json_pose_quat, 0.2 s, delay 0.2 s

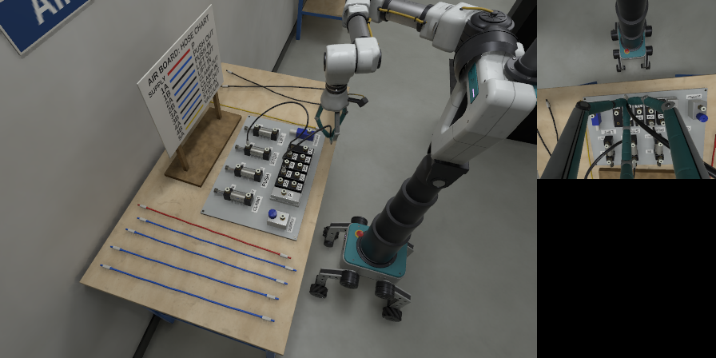R 345 -38 1069, -9 -5 -99, 57 82 -9, 3, tips 0 -6 200, 8 4 200, -7 5 200. Base. Camera 331 692 1841, 17 -53 -83, -95 -30 -1
{"arm": {"position": [0.345, -0.038, 1.069], "rotation": [0.035, -0.301, -0.952, 0.037], "gripper": 0.003, "thumb": [0.000, -0.006, 0.200], "index": [0.008, 0.004, 0.200], "middle": [-0.007, 0.005, 0.200]}, "base": [0.000, 0.000, 0.000]}

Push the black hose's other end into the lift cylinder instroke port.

{"arm": {"position": [0.450, -0.050, 1.132], "rotation": [0.000, -0.070, -0.998, 0.000], "gripper": 0.000, "thumb": [0.000, 0.002, 0.197], "index": [-0.002, -0.001, 0.196], "middle": [0.003, -0.002, 0.196]}}
